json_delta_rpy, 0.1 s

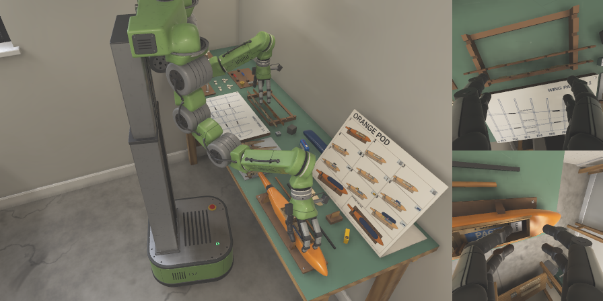R 372 -631 79, 3 -42 -91, 21 -88 42, 49, tips 19 -32 147, 18 33 147, -18 33 146, -18 -33 147. L 419 189 103, 0 0 -100, 0 -100 0, 126, tips 18 74 147, 18 -74 147, -18 -74 147, -18 74 147. Base. Camera 68 -1234 998, 9 75 -65, 99 -14 -2

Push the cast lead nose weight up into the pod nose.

{"right": {"position": {"x": 0.4, "y": -1.9, "z": 0.1}, "thumb": {"thumb_x": -0.3, "thumb_y": -1.2, "thumb_z": -1.0}}}
